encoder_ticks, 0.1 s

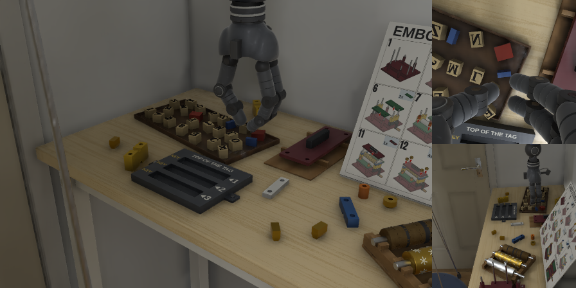R joints 95 19 -145 100 -38 -3 -89, 685 -164 68, -1 -2 -100, -25 -97 2, 11, tips 0 -18 177, 15 16 178, -15 16 178. Torso joints 890. Base. Camera -155 -378 423, 86 28 -43, 31 -95 -2
3131,2268,402,3184,1614,2011,1037,11,0,-18,177,15,16,178,-15,16,178,890,0,0,2048

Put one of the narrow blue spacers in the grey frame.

3112,2277,417,3170,1604,2005,1008,11,0,-18,177,15,16,178,-15,16,178,887,0,0,2048
